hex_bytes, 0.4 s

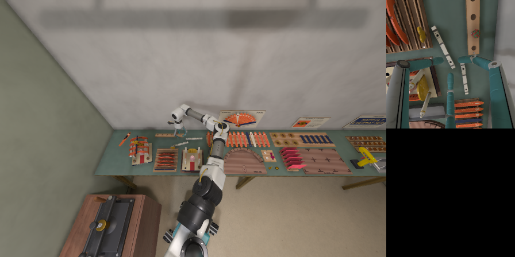R -123 1007 669, -1 100 0, 62 1 79, 38, tips 0 -25 199, 22 13 200, -22 13 200. Base. Head -59 53. Camera 1150, 0 80 60, 100 0 0

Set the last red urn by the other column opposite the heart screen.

B3C9189AA7D38038E9C80800800800800800800800800800800800800800800
